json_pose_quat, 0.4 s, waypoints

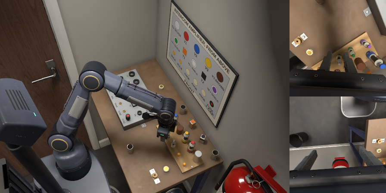R 330 -301 222, 1 0 -100, -3 100 0, 110. L 483 66 113, 0 0 -100, 62 78 0, 30. Camera 166 -464 1224, 23 56 -80, 92 -39 0
{"right": {"position": [0.330, -0.301, 0.222], "rotation": [0.003, -0.014, 1.000, 0.002], "gripper": 0.110}, "left": {"position": [0.483, 0.066, 0.113], "rotation": [0.002, -0.329, -0.944, -0.002], "gripper": 0.030}}

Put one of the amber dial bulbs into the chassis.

{"right": {"rotation": [0.002, -0.014, 1.000, 0.002]}, "left": {"position": [0.524, -0.005, 0.092], "rotation": [-0.001, -0.085, -0.996, -0.002]}}
